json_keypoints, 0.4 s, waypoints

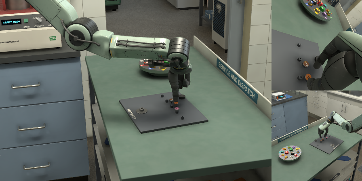R 659 -185 942, 2 5 -100, 45 89 6, 13, tips 19 33 148, 21 79 150, 8 52 90, -13 49 79. Base. Camera 75 -1654 1640, 25 88 -39, 96 -29 -3
{"arm": {"points": [655.6, -191.0, 1061.8, 651.0, -199.4, 941.1, 666.1, -169.8, 943.0], "thumb": [19.2, 33.3, 148.3], "index": [20.8, 79.1, 150.2], "middle": [8.1, 52.3, 89.8], "ring": [-13.2, 48.7, 79.2]}, "base": [0.0, 0.0, 0.000]}

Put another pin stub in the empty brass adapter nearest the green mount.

{"arm": {"points": [656.5, -190.6, 1032.1, 651.7, -200.0, 911.4, 666.8, -170.5, 913.1], "thumb": [19.6, 33.6, 148.5], "index": [20.2, 79.8, 149.5], "middle": [7.9, 52.8, 89.6], "ring": [-13.2, 48.7, 78.9]}}
